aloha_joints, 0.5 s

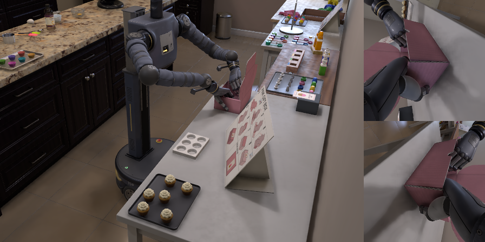R joints 82 45 -102 105 68 -30 -40, 562 -88 20, 60 -1 -80, -10 99 -9, 5, tips 12 38 123, 21 58 124, 4 59 124, -12 58 120, -28 60 109. L joints 32 41 -40 113 53 -54 -48, 545 120 26, 60 2 -80, -11 99 -6, 18, tips 12 -36 122, 20 -70 125, 4 -69 124, -12 -67 121, -28 -68 110. Torso joints 673. Base. Camera 1232 -1685 964, -44 74 -52, 85 52 3
[0.554, 0.721, -0.698, 1.981, 0.920, -0.944, -0.831, 0.19, 0.012, -0.036, 0.122, 0.020, -0.070, 0.125, 0.004, -0.069, 0.124, -0.012, -0.067, 0.121, -0.028, -0.068, 0.110, 1.437, 0.777, -1.776, 1.835, 1.192, -0.522, -0.694, 0.06, 0.012, 0.038, 0.123, 0.021, 0.058, 0.124, 0.004, 0.059, 0.124, -0.012, 0.058, 0.120, -0.028, 0.060, 0.109, 0.673, 0.000, 0.000, 0.000]

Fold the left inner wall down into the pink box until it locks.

[0.547, 0.710, -0.717, 1.933, 0.922, -0.929, -0.859, 0.05, 0.016, -0.046, 0.119, 0.021, -0.062, 0.124, 0.004, -0.067, 0.124, -0.012, -0.065, 0.121, -0.028, -0.068, 0.109, 1.424, 0.766, -1.784, 1.815, 1.189, -0.511, -0.706, 0.00, 0.017, 0.053, 0.117, 0.021, 0.053, 0.123, 0.004, 0.058, 0.124, -0.012, 0.057, 0.120, -0.028, 0.060, 0.109, 0.671, 0.000, 0.000, 0.000]
